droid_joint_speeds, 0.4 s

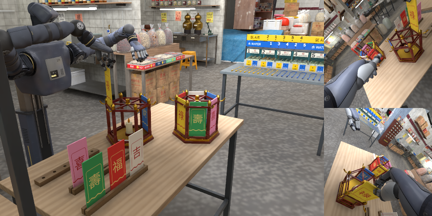R joints 125 43 -99 111 101 -57 25, 492 -64 399, 7 3 -100, 69 72 7, 0, tips 15 40 125, 23 54 126, 7 54 125, -10 42 56, -22 42 51. L joints 141 82 -118 115 103 -70 3, 456 333 351, 0 0 -100, -86 51 0, 0, tips 64 -96 80, 22 -63 93, 5 -64 98, -12 -60 93, -30 -54 80. Torso joints 727. Base. Camera 1205 -1152 652, -34 87 -34, 93 36 -1

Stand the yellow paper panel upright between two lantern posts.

[-0.04, 0.01, -0.02, 0.04, -0.06, 0.04, 0.03, 1.00, 0.000, 0.000, 0.000, 0.003, 0.003, 0.000, 0.001, -0.004, -0.001, 0.001, 0.004, -0.001, 0.000, 0.000, 0.000, 0.00, 0.00, 0.00, 0.00, 0.00, 0.00, 0.00, 1.00, 0.000, 0.000, 0.000, 0.000, 0.000, 0.000, 0.000, 0.000, 0.000, 0.000, 0.000, 0.000, 0.000, 0.000, 0.000, 0.000, 0.000, 0.000, 0.000]
